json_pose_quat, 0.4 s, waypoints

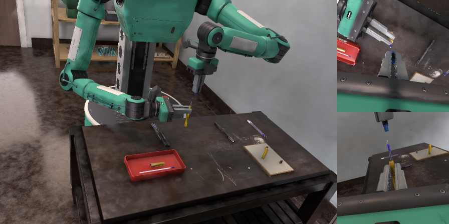R 472 38 112, 16 99 -1, 99 -16 -1, 9. L 478 53 209, 0 0 -100, -26 97 0, 7. Base. Camera 1273 -465 641, -76 40 -51, 37 91 17
{"right": {"position": [0.472, 0.038, 0.112], "rotation": [0.459, -0.544, -0.455, -0.536], "gripper": 0.009}, "left": {"position": [0.478, 0.053, 0.209], "rotation": [0.001, 0.130, -0.991, 0.001], "gripper": 0.007}, "base": [0.000, 0.000, 0.000]}

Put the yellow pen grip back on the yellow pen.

{"right": {"rotation": [0.458, -0.544, -0.455, -0.535], "gripper": 0.000}, "left": {"position": [0.472, 0.045, 0.199], "rotation": [0.003, 0.133, -0.991, 0.002], "gripper": 0.000}}
